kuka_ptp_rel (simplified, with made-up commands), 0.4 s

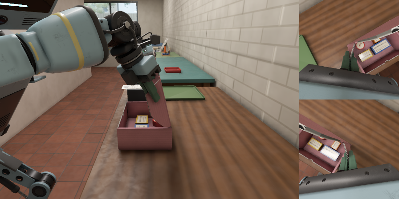R joints 138 32 -87 83 87 -74 7, 676 -133 184, 44 23 -87, 68 -72 16, 2. L joints 130 32 -74 84 78 -83 9, 673 146 185, 45 -21 -87, -65 -75 -16, 2. Torso joints 276. Base. Camera 672 -669 358, -2 95 -32, 100 1 -1

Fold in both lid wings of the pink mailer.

R: PTP_REL {A1 1.79, A2 -1.27, A3 -2.78, A4 3.41, A5 -4.54, A6 -0.48, A7 21.69}
R: GRIP(0.3)
L: PTP_REL {A1 0.85, A2 -1.03, A3 -1.90, A4 3.12, A5 -4.32, A6 -1.26, A7 20.63}
L: GRIP(0.3)
